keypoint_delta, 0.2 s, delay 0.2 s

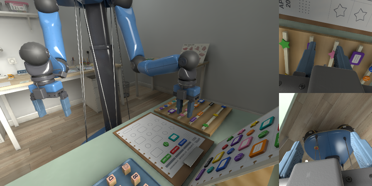R -346 246 452, 0 100 0, -100 0 5, 94. L 182 304 507, 0 100 0, -68 0 73, 38. Base. Camera 362, -2 37 93, 100 5 0

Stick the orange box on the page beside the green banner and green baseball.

R500500500 L560500574500501501500501501 B500500500
